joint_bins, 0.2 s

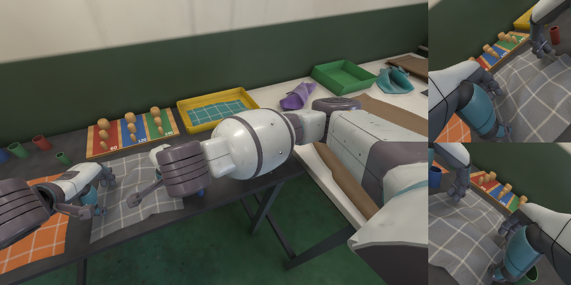R joints 85 45 -76 142 23 -101 86, 536 -76 40, 7 0 -100, 100 -5 7, 70, tips 22 18 153, 30 111 155, 6 106 154. L joints 97 58 -84 136 36 -66 63, 580 97 38, 6 -4 -100, -91 40 -7, 63, tips 22 -16 153, 30 -99 155, 6 -99 155. Torso joints 383. Head -32 49. Camera 219 -41 530, 56 -35 -75, -52 -85 0

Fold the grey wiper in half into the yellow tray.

129 128 131 126 134 128 127 132 128 127 128 128 122 128 128 125 128 130 126 129 126 134 126 126 130 128 129 128 128 128 128 128 129 128 128 128 128
